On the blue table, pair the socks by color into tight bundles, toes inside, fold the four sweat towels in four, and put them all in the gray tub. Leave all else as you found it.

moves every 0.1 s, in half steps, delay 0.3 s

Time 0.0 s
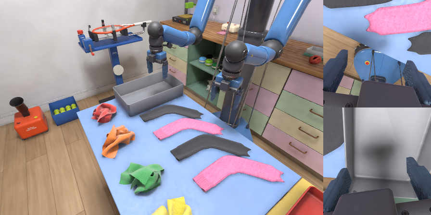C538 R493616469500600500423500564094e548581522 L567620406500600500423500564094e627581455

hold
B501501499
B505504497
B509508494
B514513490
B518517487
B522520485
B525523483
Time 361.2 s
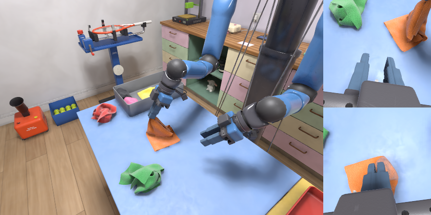C538 R484630395456589487472500596003e558599463 L534622356426566513517500599027e638603398

R473530519503506491500
R473528519501504493500
R473528519500504494500
R473528519501504496500
R476526519503502494500
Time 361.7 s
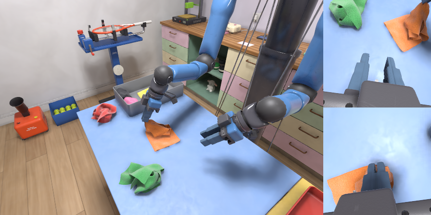C538 R477638400462592490476500597003e554597463 L534622356426566513517500599027e638603398

R479522516501502496500
R482518513501502496500
R486516512501502496500
R492508506
hold
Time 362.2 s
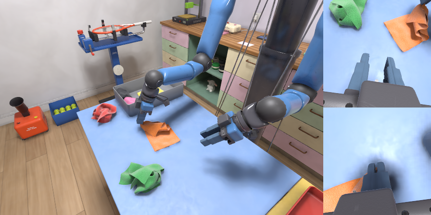C538 R470645405467594492478500598003e550596462 L534622356426566513517500599027e638603398

R500498500
hold
R500500500500502500510 L500500500500500500495
R500500500500502500505 L500500503
R500498500500500500510 L500500503500500497497
R499496501 L499500504499498496500
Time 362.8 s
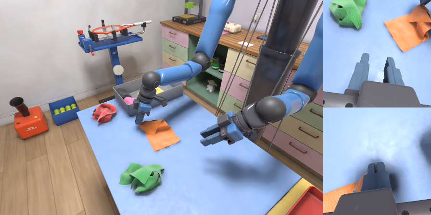C538 R469646406467594493479500598003e549596462 L534622356426566513517500599027e638603398

R497498500500500500506 L499500504
R497498500 L499502507500498497500
R499496501500500500505 L499504507500498494500
R500494500 L497504509498498493500
R500488500500498500500 L495506511498498490500
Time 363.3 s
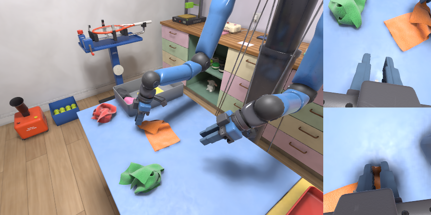C538 R469646406467594493479500598019e548596462 L534623358428568511515500599024e638603398

R500468500499490501500 L489516523498496482500
R503450500500482503500 L485526536497496475500
R506448500501476501500 L482528539495496473500
R506456500500474500500 L482524533497496477500
R508466500500474500500 L485520527498498482500
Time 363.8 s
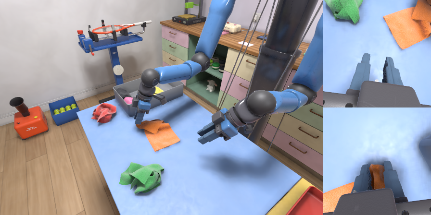C538 R469639405467594490472500596024e549596462 L532626363438578508512500599024e635603396

R514476500499472501500 L486516523500500486500
R521482498499470501500 L486510520500500489500
R527484498500470500500 L489510520498500490500
R528484499499470501500 L489508517498500490500
R531486499499468501500 L490510516500500492500
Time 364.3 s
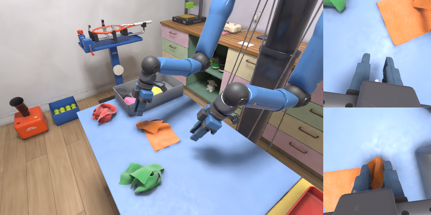C538 R471630405469593482450500586024e550597465 L528632370451587505511500599024e628603393

R533490501500470500500 L490508516500500494500
R531490499499472501500 L492508514500500494500
R528492499499474501500 L492506511500500494500
R525492500500476500500 L493504510500500494500
R523492500500480500500 L495504509500500494500
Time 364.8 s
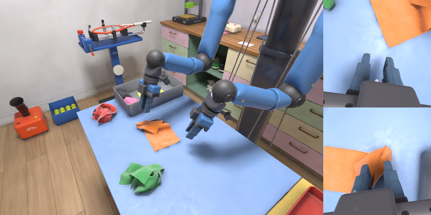C538 R481626405475593472425500566024e554599468 L524635375459591504510500599024e623602392

R517494500499484501500 L496504507
R510498501500490500500 L497502506
R503498500 L500500503499502499500
hold
L500500500500500500500
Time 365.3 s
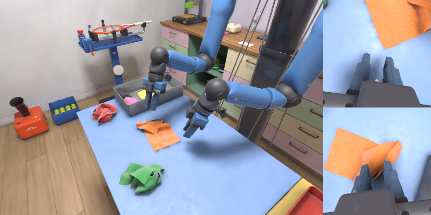C538 R486625405480593468414500552024e556600470 L523636377462593504510500599024e620602392

hold
R501502499500494500500 L497500500
R503504494503484500500 L494502503500502500500
R501506493503478500500 L492504506
R503508491503476500500 L489504506500502500500
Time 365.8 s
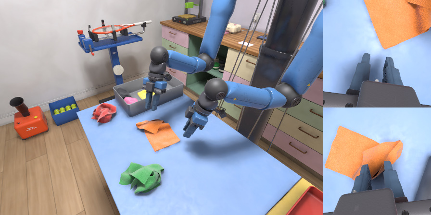C538 R486625405482593468413500549024e556599470 L522636377463593504511500599024e620601392

R503508491504472499500 L489504506501502499500
R504508490506468500500 L489504506500504497500
R504508490506468500500 L487504507
R504510490504466499500 L487504507500502500500
R503510489504466499500 L486504506500504500500
